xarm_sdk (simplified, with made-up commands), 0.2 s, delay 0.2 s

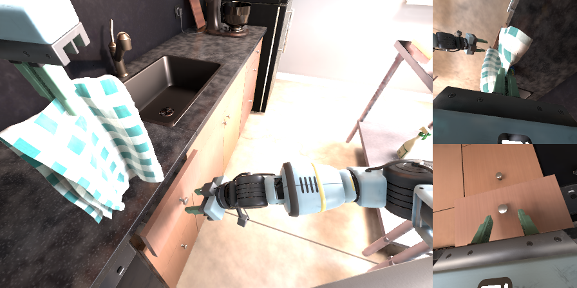R 482 -17 840, 41 64 -65, -84 54 0, 55. L 419 126 1238, 17 0 -99, 33 94 6, 3. Base. Head -12 44. Camera 162 -17 1379, 70 -15 -69, -21 -98 0
right.set_servo_cartesian([482.2, -17.0, 840.0, -179.8, 49.5, -122.5])
right.set_gripper_position(424)
left.set_servo_cartesian([418.6, 125.6, 1238.2, 176.7, 9.2, 160.1])
left.set_gripper_position(27)
base.move(0.0, 0.0, 0.0)
head.move(-11.9, 43.9)

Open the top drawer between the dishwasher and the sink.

right.set_servo_cartesian([493.5, -3.1, 823.3, -179.8, 49.5, -123.0])
left.set_servo_cartesian([418.6, 125.5, 1238.4, 175.6, 8.3, 151.8])
left.set_gripper_position(28)
